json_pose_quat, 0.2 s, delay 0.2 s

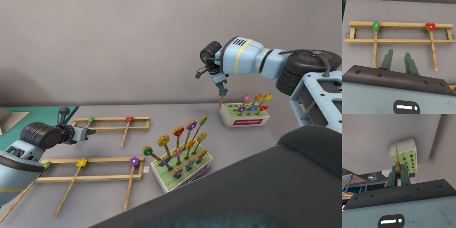R 509 -475 216, -23 -41 -88, 92 -38 -6, 10. L 592 201 105, 62 -28 -73, -51 -86 -9, 32. Base. Head -21 43. Camera 96 -30 575, 68 -26 -69, -36 -93 0
{"right": {"position": [0.509, -0.475, 0.216], "rotation": [0.107, 0.803, 0.545, -0.216], "gripper": 0.010}, "left": {"position": [0.592, 0.201, 0.105], "rotation": [0.053, 0.894, -0.262, 0.361], "gripper": 0.032}, "base": [0.000, 0.000, 0.000], "head": [-0.371, 0.759]}

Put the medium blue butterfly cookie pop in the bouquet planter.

{"right": {"position": [0.488, -0.539, 0.228], "rotation": [0.203, 0.765, 0.554, -0.259], "gripper": 0.009}, "left": {"position": [0.611, 0.279, 0.077], "rotation": [0.045, 0.946, -0.168, 0.275]}}
